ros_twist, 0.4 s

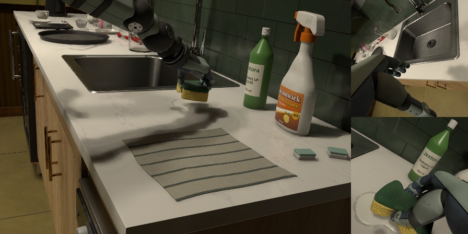R 711 -439 970, 41 10 -91, 62 -76 20, 36, tips 13 13 105, 17 63 106, 4 62 106, -11 62 103. L 560 -49 1177, 0 0 -100, -100 0 0, 81, tips 13 10 103, 18 -89 104, 3 -89 105, -11 -90 102. Camera -187 -701 1212, 89 30 -33, 35 -94 8

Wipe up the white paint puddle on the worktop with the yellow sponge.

right_twist: {linear: {x: 0.105, y: -0.062, z: -0.037}, angular: {x: 0.01, y: 0.01, z: -0.26}}
right_gripper: {position: 0.022}
right_thumb: {thumb_x: 0.000, thumb_y: 0.000, thumb_z: 0.000}
right_index: {index_x: 0.000, index_y: 0.000, index_z: 0.000}
right_middle: {middle_x: 0.000, middle_y: 0.000, middle_z: 0.000}
right_ring: {ring_x: 0.000, ring_y: 0.000, ring_z: 0.000}
left_twist: {linear: {x: 0.001, y: 0.000, z: 0.000}, angular: {x: 0.00, y: 0.00, z: 0.00}}
left_gripper: {position: 0.081}
left_thumb: {thumb_x: 0.000, thumb_y: 0.000, thumb_z: 0.000}
left_index: {index_x: 0.000, index_y: 0.000, index_z: 0.000}
left_middle: {middle_x: 0.000, middle_y: 0.000, middle_z: 0.000}
left_ring: {ring_x: 0.000, ring_y: 0.000, ring_z: 0.000}
